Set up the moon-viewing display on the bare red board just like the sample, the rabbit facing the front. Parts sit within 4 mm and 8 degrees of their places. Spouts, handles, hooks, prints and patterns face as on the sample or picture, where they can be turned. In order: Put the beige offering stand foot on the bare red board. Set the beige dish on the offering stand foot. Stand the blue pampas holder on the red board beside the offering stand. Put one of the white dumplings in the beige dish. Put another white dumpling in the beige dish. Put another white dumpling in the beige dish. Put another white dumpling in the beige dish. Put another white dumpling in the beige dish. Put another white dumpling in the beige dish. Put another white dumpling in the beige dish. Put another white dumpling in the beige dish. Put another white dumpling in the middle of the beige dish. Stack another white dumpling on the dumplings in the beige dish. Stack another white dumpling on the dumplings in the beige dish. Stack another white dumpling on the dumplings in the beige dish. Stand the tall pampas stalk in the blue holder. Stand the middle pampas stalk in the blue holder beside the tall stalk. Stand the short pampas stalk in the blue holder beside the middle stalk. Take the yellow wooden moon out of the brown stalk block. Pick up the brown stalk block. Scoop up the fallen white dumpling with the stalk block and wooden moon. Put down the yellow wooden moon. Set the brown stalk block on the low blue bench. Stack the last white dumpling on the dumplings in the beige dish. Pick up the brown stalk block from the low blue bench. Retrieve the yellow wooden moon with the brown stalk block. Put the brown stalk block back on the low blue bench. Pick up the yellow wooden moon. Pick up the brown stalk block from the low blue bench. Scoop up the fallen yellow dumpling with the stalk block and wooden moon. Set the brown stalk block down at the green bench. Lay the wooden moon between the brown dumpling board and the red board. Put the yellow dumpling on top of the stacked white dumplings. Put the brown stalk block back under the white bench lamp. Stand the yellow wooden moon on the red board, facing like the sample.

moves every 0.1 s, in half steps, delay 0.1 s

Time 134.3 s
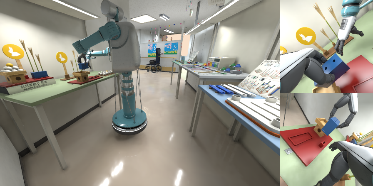C522 R324549591500600500482500402096t515476615i522621614m504622616e394494630 L337528554500600501598500480034t516479624i521430625m505429625e380487478

L565550554500514500500e508510530
L556572526500514498500e515534509
L545586499502512498500e523554486
L534586484502510500500
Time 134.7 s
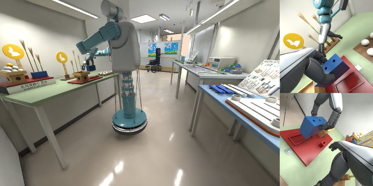C522 R324549591500600500482500402096t515476615i522621614m504622616e394495630 L350539566500600500595500470034t516479624i521430625m505430625e382489485

L522568484500506500500
L509546494
L502522498t501472491
hold
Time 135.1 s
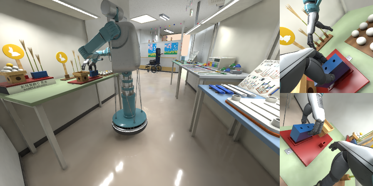C522 R324549591500600500482500402096t515476615i522621614m504622616e394494630 L355553564500600501594500466034t516479624i521430625m505430625e386498482

hold
hold
L498500500
L496502497
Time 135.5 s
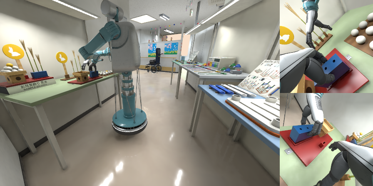C522 R324549591500600500482500402096t515476615i522621614m504622616e394494630 L355554564500600501594500466034t515479624i521430625m505429625e386498482

L496506497500498502500
L496510497
L500510500
L500510500
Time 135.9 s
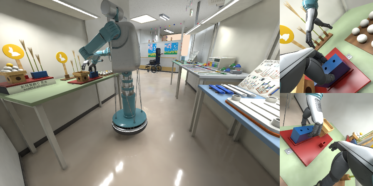C522 R324549591500600500482500402096t515476615i522621614m504622616e394494630 L355556563499600500594501466034t515479624i521430625m505429625e386499482

L498510500
L498508502
hold
L500500500
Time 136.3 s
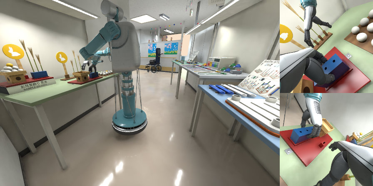C522 R324549591500600500482500402096t515476615i522621614m504622616e394494630 L355558564500600500594501466034t515479624i521430625m505430625e387500482

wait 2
Rt500497499i499499501m500498501
Rt500500502i498495504m500480503
Rt500506505i495490507m500442492
Rt498512507i495487508m501431470
Rt502511506i496489506m502448458
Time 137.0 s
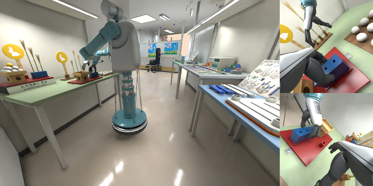C522 R324549591500600500482500402096t515476617i519617618m504596618e394494630 L355558564499600501594501466034t515479624i521430625m505430625e387500482

Rt503507504m502478468
Rt501504502
Rm501498495
hold
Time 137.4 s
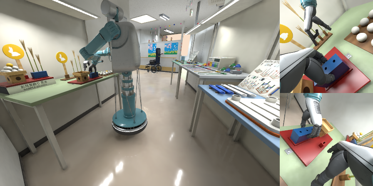C522 R324549591500600500482500402072t517487623i515604624m506544577e394494630 L355558564499600500594501466034t515479624i521430625m505430625e387500482

Rt499501500i500498500 Lt503473493i500518495m500509498
Rt500506501i500493501 Lt501487497i500509498m500504499
Rt500512502i500488501 Lt499500500i499500500m500500499
Rt500514501 L500502500t500501500i499499500m500499500
